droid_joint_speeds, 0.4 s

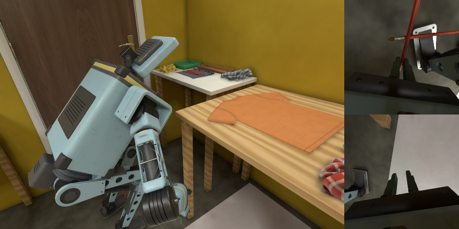R joints 3 54 -22 115 21 -52 23, 195 -368 221, 1 0 -100, 34 -94 0, 24. L joints -4 23 -25 93 4 -39 6, 38 225 124, -6 -13 -99, -41 -90 14, 10. Torso joints 82. Base. Camera -159 -841 1127, 54 72 -44, 78 -63 -6

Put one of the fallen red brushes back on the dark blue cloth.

[0.00, 0.00, 0.00, 0.00, 0.00, 0.00, 0.00, 0.78, -0.15, 0.09, 0.29, 0.43, 0.06, -0.29, 0.21, 0.94, 0.000, 0.000, 0.000, 0.000]
